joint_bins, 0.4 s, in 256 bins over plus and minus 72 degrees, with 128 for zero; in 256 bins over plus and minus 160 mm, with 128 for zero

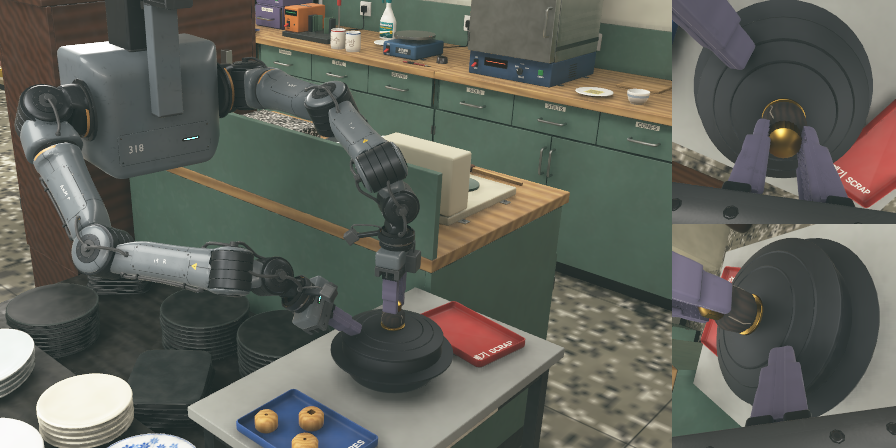R joints 49 4 -38 60 -58 -22 -104, 635 98 125, 28 72 -63, 50 -67 -54, 0. L joints 95 4 -118 33 -79 25 148, 663 177 168, 0 0 -100, -47 88 0, 28. Torso joints 406. Base. Camera 1699 -789 921, -72 57 -39, 62 79 1

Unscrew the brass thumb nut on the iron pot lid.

128 128 128 128 128 128 128 0 131 128 119 134 134 136 122 116 127 128 128 128
